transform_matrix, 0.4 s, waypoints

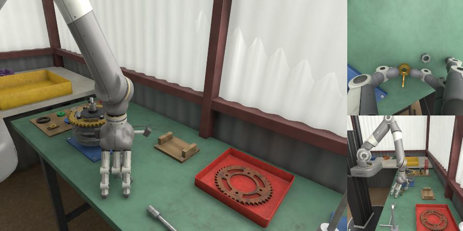R 418 -35 752, -1 -1 -100, -59 -81 1, 24, tips 0 -26 158, 30 106 171, 0 21 160, -30 107 170. Base. Camera 140 -581 1243, 61 66 -44, 75 -66 5
matrix: 0.809 -0.588 -0.008 0.418 -0.588 -0.809 -0.009 -0.035 -0.002 0.012 -1.000 0.752; gripper: 0.024; thumb: 0.000 -0.026 0.158; index: 0.030 0.106 0.171; middle: 0.000 0.021 0.160; ring: -0.030 0.107 0.170
base: 0.000 0.000 0.000

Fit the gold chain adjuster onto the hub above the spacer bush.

matrix: 0.936 -0.353 -0.003 0.418 -0.353 -0.936 0.000 -0.034 -0.003 0.001 -1.000 0.806; gripper: 0.009; thumb: 0.000 -0.017 0.154; index: 0.030 0.101 0.174; middle: 0.000 0.008 0.154; ring: -0.030 0.097 0.175
